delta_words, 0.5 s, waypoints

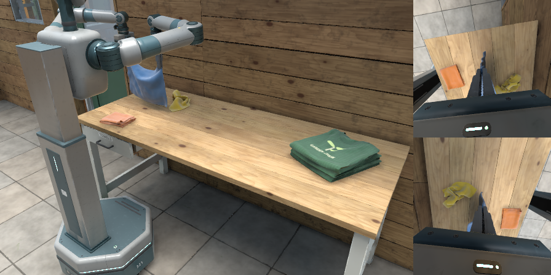R -296 535 1930, 0 100 1, -60 1 -80, 3. L -527 535 2104, 1 100 1, 60 -1 80, 5. Base. Camera 1648, -1 47 88, 100 3 0

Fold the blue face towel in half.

R right 51 up 36 near 48 ccw 1 close 1 L right 37 up 37 near 42 ccw 1 open 2 B500500500
